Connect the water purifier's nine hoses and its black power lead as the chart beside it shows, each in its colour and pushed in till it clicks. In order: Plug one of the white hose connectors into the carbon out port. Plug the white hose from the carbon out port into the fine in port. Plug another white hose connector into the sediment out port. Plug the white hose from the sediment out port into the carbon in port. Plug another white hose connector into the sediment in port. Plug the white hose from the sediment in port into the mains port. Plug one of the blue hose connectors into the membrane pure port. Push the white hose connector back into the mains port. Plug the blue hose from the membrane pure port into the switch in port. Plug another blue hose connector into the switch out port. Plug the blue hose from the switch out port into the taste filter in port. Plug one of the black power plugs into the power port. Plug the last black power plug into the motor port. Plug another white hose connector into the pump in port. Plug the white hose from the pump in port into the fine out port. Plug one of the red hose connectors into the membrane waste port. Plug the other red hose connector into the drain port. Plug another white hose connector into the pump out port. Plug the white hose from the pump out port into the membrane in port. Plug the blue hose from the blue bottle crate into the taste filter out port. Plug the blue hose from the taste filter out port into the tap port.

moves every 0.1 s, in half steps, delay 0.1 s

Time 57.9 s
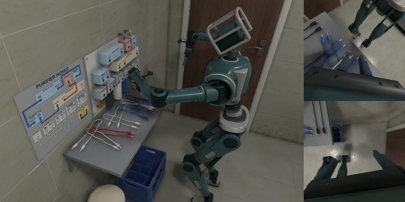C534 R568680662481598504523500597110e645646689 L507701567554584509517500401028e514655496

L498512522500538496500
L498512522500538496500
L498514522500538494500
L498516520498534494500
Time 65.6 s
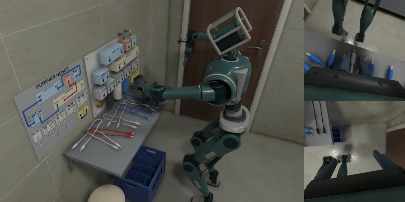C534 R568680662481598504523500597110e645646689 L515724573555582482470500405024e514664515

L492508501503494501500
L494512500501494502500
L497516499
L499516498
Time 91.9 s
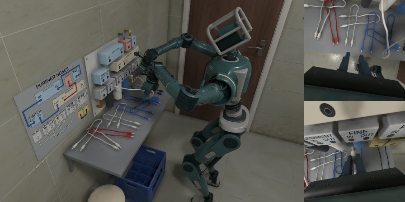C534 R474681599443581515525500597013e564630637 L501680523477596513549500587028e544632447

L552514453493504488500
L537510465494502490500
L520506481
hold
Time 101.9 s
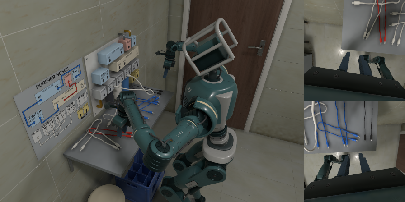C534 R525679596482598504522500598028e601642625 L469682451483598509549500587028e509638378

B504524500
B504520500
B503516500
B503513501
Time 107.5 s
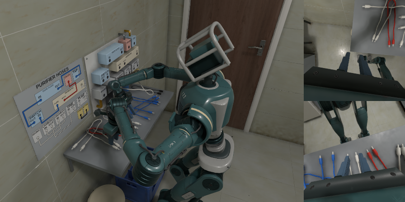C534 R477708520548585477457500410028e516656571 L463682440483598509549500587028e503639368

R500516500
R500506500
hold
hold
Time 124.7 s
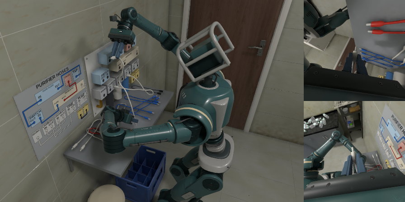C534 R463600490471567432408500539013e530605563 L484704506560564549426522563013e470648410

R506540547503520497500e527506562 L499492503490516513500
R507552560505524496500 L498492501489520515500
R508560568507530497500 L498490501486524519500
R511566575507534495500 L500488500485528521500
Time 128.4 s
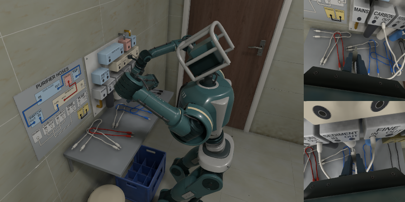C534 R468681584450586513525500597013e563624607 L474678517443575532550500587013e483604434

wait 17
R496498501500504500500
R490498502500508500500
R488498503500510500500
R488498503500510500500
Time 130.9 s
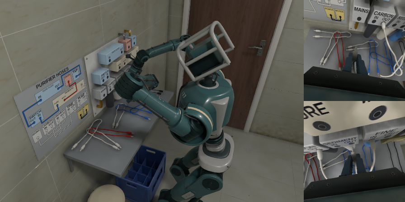C534 R464680585452586518535500594013e559623605 L474678517443575532550500587013e483604434

R485498506
R488500507
R489500504
R489500504
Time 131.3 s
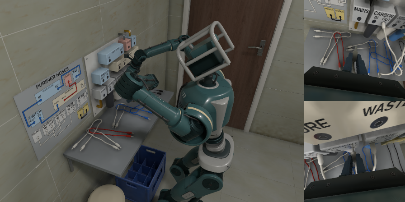C534 R461680586453586519538500593013e556623604 L474678517443575532550500587013e483604434

R491500504
hold
hold
hold
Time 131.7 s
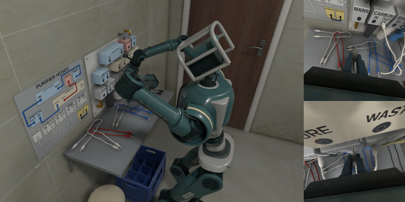C534 R460680586453586519538500593013e555623603 L474678517443575532550500587013e483604434

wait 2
R493500505
R488500507e491494493
R482500509
R478500511
R477500511
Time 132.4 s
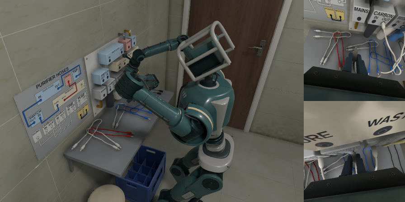C534 R459680587454587519538500593013e554622602 L474677517443575533550500587013e483604434

R478500511
R478500511
R478500511
hold
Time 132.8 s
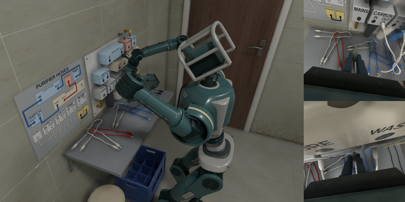C534 R458680587455587519538500593013e552623602 L474677516443575533550500587013e483604434

hold
hold
hold
R483500507
R487500505
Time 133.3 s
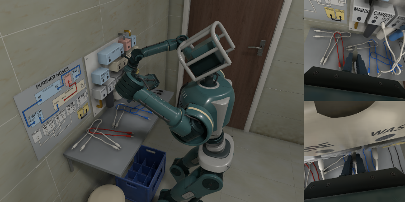C534 R458680587455587519538500593013e552623602 L474677516443575533550500587013e483604434

R493500503
R496500501
R502500499
R506500498
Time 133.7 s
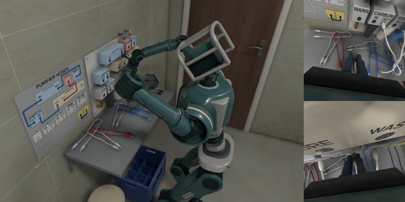C534 R458680587453586519538500592013e553623602 L474678517443575532550500587013e483604434

hold
hold
hold
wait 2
R502500499499500498515
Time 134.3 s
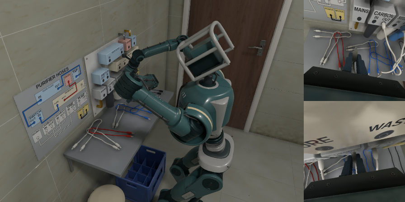C534 R458680587452586519538500593013e554623603 L473678517443575532550500587013e483604434

R500500500
R498500501
R500498500 L499500503
R509486496 L494502517
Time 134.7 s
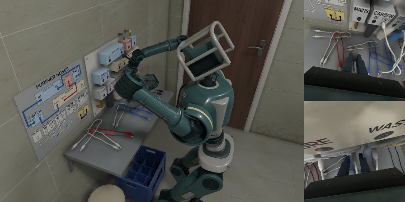C534 R458680587453586519538500593028e554623602 L473678517443575532550500587013e483604434

R522472491 L487504537e500504532
R532462487499498498500 L480506558e500508549
R539458484499498496500 L475508572e498516561
R552462486497498493500 L470510587e498524570
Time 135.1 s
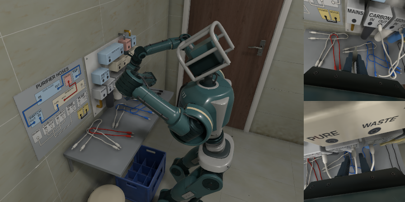C534 R463674585453586519537500593028e557621603 L470679526443576532549500587013e483605441

R569472490496496491500 L466512593e499530574
R585492496495494487500 L457514582e498534561
R595512501493492483500 L450514563e496534545
R600522503493490481500 L454514540e493528526
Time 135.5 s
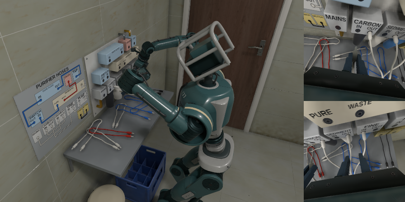C534 R481670584460591514533500594028e571621608 L460682545443576532549500587013e483613458

R603524504494490481500 L463510521e493520514
R605526505494492481500 L476506510e495512504
R601526505494492479500 L487502505
R592522504494492481500 L494502502
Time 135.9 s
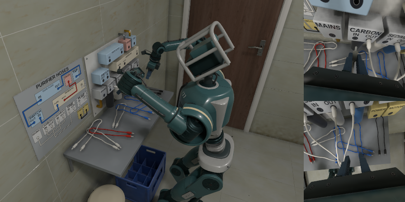C534 R503675585472596508527500596028e586629612 L455684548443575533550500587013e482617460

R581518504496492484500
R566516504497494486500
R548512502498496490500e530518501
R524506501498498494500
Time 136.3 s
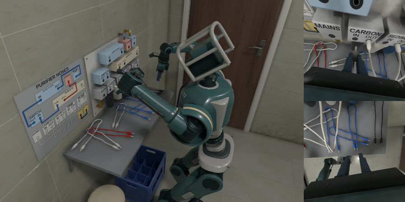C534 R516678586480598505522500597028e594635614 L455684549443575533550500587013e482617460

R509502501
hold
hold
L496500501499498498500
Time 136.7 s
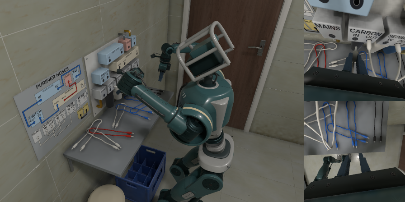C534 R518679586481598504522500598028e597636614 L454684548443575533550500587013e482617460

L492500501499494496500
L490500502499490496500
L491500504499490496500
L491500504499490496500
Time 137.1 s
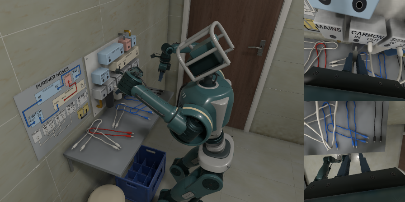C534 R518679586481598504522500598028e597636614 L453684549443577529545500589013e482617461

L490500502499490496500
L486498503499492498500
L485500506499494498500
L485500506
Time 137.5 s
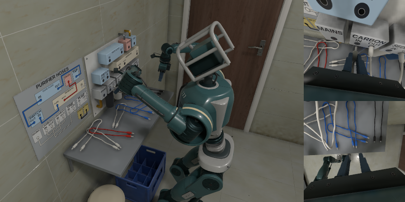C534 R518679586481598504522500598028e597636614 L450684550443578524539500592013e482619464

L487500505
L487498505
L489500504
L491500504
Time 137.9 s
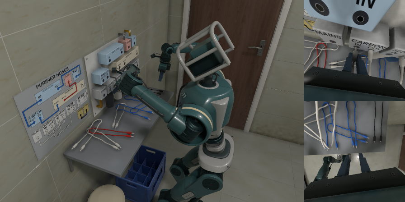C534 R519679586481598504522500598028e597636614 L448683551443579524539500592013e482621465

hold
hold
L490502502
L484502504
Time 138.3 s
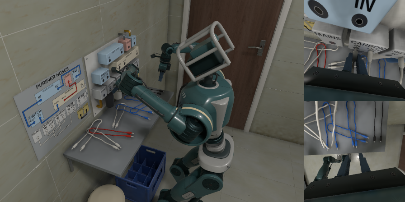C534 R519679586481598504522500598028e597636614 L447683551443579524539500592013e482621465

L481502506
L481502506
L477502507
R496502501 L475502508
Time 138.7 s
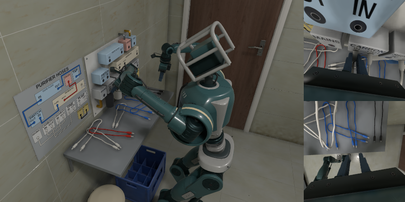C534 R519679586481598504522500598028e597636614 L445683552444579524539500592013e482622466

hold
hold
L483502505e503496503
L486502503
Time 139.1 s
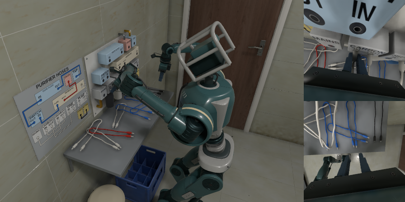C534 R519679586481598504522500598028e596636614 L445683552444579523539500592013e482623467

L492502501
L496502500
L499502498
L503502497
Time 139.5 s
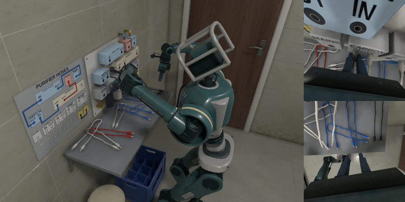C534 R518679586481598504522500598028e596636614 L445683552443579524539500592013e482621466

hold
L505502496
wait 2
L501500497499500498515
L500500500500500500500
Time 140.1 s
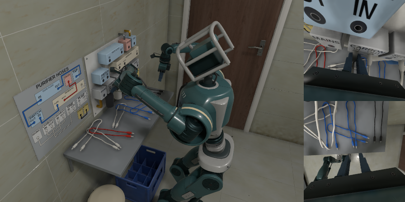C534 R518679586481598504522500598028e596636614 L445684552443578525539499592013e482621466

hold
L503498501
L513486495500504500500
L524470490499508498500
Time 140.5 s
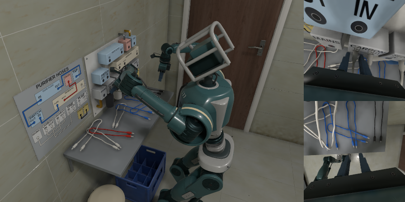C534 R518679586481598504522500598028e596636614 L445683552443578525539499592028e482620465

L533456487499510498500
L539452484499514498500
L534460478499522498500e497468456
L526474473497528499500
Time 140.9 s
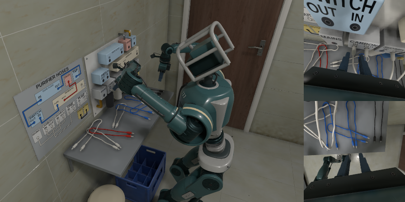C534 R518679586481598504522500598028e596636614 L453674549446579530548499588028e482614457

L510492470497534497500
L499506470497538497500
L492514469497538497500
L492518469497538497500
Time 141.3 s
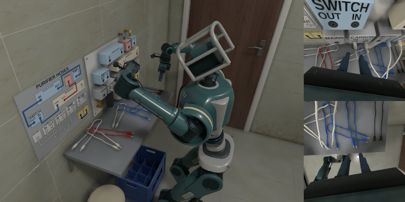C534 R518679586481598504522500598028e596636614 L455672543455580540566500575028e479614448

L494520470497538497500
L494526468497538497500
L494532468497538497500e483532453
L494538468496538500500
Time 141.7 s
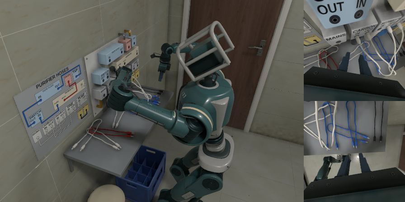C534 R518679586481598504522500598028e596636614 L454677537470582549585500553028e473621436

L494546468496538500500
L493552466495538498500
L493558466496538500500
L495562465496538500500
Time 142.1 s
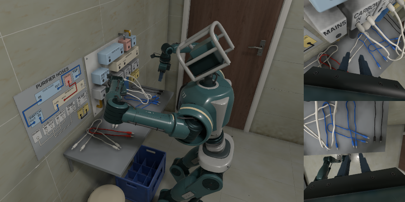C534 R518679586481598504522500598028e596636614 L452686530485584553596499528028e470630427

L495566465496538500500
L492568464494536500500e494546481
L496568467494534502500e496542489
L496564474496532501500e497542488
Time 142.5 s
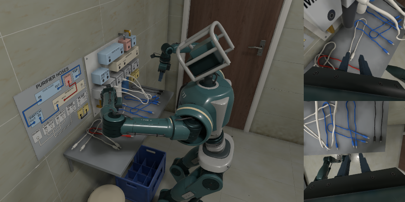C534 R518679586481598504522500598028e596636614 L451700522501586552600499500028e468642421

L498556484498522501500e496536501
L499544492498512501500
L501528497498506501500
L500514500
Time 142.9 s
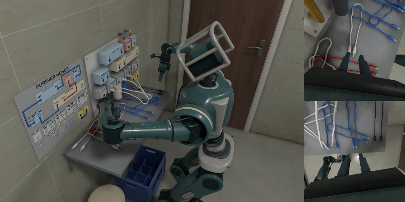C534 R518679586481598504522500598028e596636614 L451713518509586549598500482028e468650421

L500506500
hold
hold
L500514500502500499500
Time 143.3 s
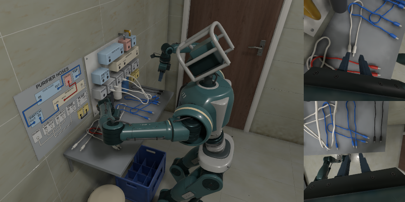C534 R518679586481598504522500598028e596636614 L451714518509587549598500482028e468650421

L500528500
L500540500502500499500
L502542499
L502538499503500501500
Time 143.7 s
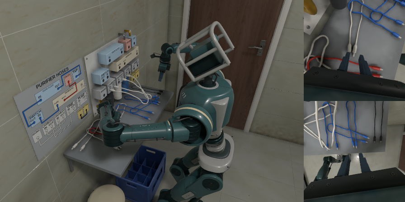C534 R518679586481598504522500598028e596636614 L451719518510586550598500482028e468653421

L500528500
L500518500
L500510500
hold
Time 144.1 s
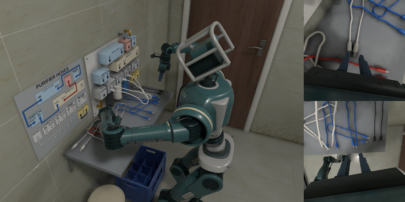C534 R518679586481598504522500598028e596636614 L451725518509585551598500482028e468657421

hold
hold
L500500500500498500496
Le500492500
L504502500
